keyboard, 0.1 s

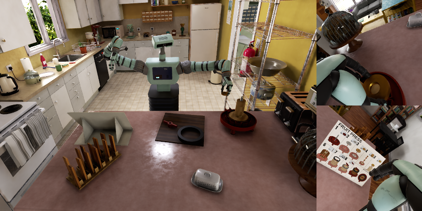R -368 459 1451, 0 100 0, -38 0 -93, 81, tips 13 -10 103, 18 89 104, 3 90 105. L 449 612 1209, -23 97 -10, -44 -1 90, 29, tips 13 -12 104, 13 -68 105, 5 -38 53. Base. Camera 879, -3 50 87, 100 5 0

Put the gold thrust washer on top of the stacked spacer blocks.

L> d20 r6 s9 q4 x15
